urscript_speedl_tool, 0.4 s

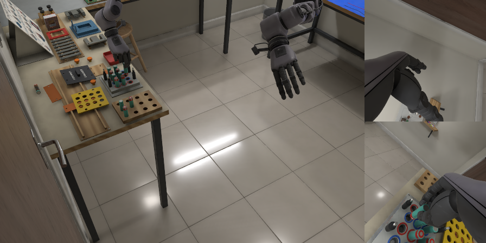R -288 870 1325, 0 100 0, 58 0 -81, 11, tips 15 34 124, 21 59 126, 5 60 125, -12 43 56, -28 40 51. L 318 652 827, 39 78 -49, 33 39 86, 96, tips 15 12 123, 26 -105 124, 5 -106 125, -16 -106 122, -40 -102 103. Base. Camera 1778, -1 69 73, 100 2 0

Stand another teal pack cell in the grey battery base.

speedl(in_tool([0.000, 0.000, 0.021, -0.02, 0.01, 0.00]), a=5) # right
rq_move(255) # right
set_thumb([-0.002, -0.013, 0.003]) # right
set_index([0.002, 0.010, 0.001]) # right
set_middle([0.000, 0.007, 0.003]) # right
set_ring([0.000, 0.000, 0.000]) # right
set_little([0.000, 0.000, 0.000]) # right
speedl(in_tool([0.000, 0.000, 0.000, 0.00, 0.00, 0.00]), a=5) # left
rq_move(0) # left
set_thumb([0.000, 0.000, 0.000]) # left
set_index([0.000, 0.000, 0.000]) # left
set_middle([0.000, 0.000, 0.000]) # left
set_ring([0.000, 0.000, 0.000]) # left
set_little([0.000, 0.000, 0.000]) # left
set_base([0.000, 0.000, 0.000])
